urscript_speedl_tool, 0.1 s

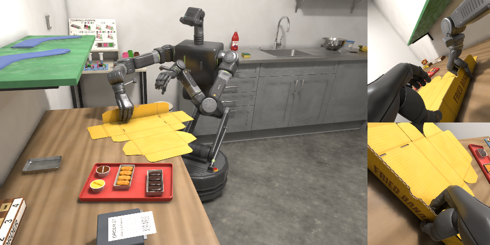R -286 579 1300, -10 99 11, 63 15 -76, 0, tips 15 32 124, 21 46 124, 4 46 123, -12 47 122, -28 49 109. L -122 462 1446, -26 79 -56, 33 62 71, 62, tips 15 -8 124, 21 -85 125, 4 -85 125, -12 -86 122, -28 -88 109. Base. Camera 595, 1 42 91, 100 -2 0

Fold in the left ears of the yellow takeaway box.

speedl(in_tool([0.001, 0.002, 0.019, 0.00, 0.00, 0.00]), a=5) # right
rq_move(255) # right
set_thumb([0.000, 0.000, 0.000]) # right
set_index([0.000, 0.000, 0.000]) # right
set_middle([0.000, 0.000, 0.000]) # right
set_ring([0.000, 0.000, 0.000]) # right
set_little([0.000, 0.000, 0.000]) # right
speedl(in_tool([-0.043, 0.062, 0.164, 0.00, 0.05, 0.07]), a=5) # left
rq_move(89) # left
set_thumb([0.000, 0.000, 0.000]) # left
set_index([0.000, 0.000, 0.000]) # left
set_middle([0.000, 0.000, 0.000]) # left
set_ring([0.000, 0.000, 0.000]) # left
set_little([0.000, 0.000, 0.000]) # left
set_base([0.000, 0.000, 0.00])
